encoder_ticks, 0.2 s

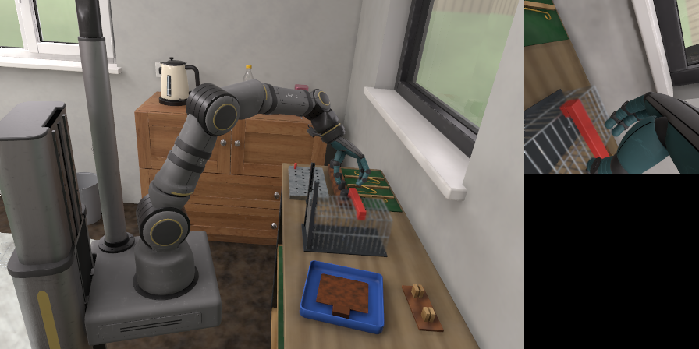R joints -7 19 20 85 -49 67 48, 535 80 171, -11 -37 -92, 97 -25 -2, 40, tips 12 13 104, 18 66 105, 3 66 105. Torso joints 428. Base. Camera 64 -753 621, 24 87 -43, 97 -24 6
1972,2265,2278,3013,1486,2810,2589,40,12,13,104,18,66,105,3,66,105,428,0,0,2048

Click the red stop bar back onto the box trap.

1986,2272,2270,3018,1479,2779,2580,40,12,13,104,18,65,106,3,66,105,428,0,0,2048
